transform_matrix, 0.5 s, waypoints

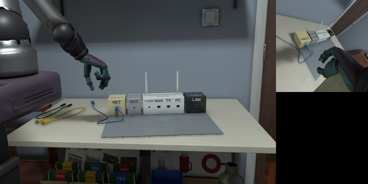R 427 -73 179, 0 0 -100, 71 -71 0, 22, tips 15 28 124, 24 65 125, 6 65 125, -10 40 66, -21 39 59. Base. Camera -497 -497 386, 94 26 -23, 26 -96 -3
matrix: 0.709 0.705 0.004 0.427 0.705 -0.709 0.000 -0.073 0.003 0.003 -1.000 0.179; gripper: 0.022; thumb: 0.015 0.028 0.124; index: 0.024 0.065 0.125; middle: 0.006 0.065 0.125; ring: -0.010 0.040 0.066; little: -0.021 0.039 0.059
base: 0.000 0.000 0.000

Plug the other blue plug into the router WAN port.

matrix: 0.710 0.704 0.004 0.427 0.704 -0.710 -0.002 -0.074 0.001 0.004 -1.000 0.179; index: 0.023 0.066 0.125; middle: 0.006 0.066 0.125
base: 0.004 0.013 0.024
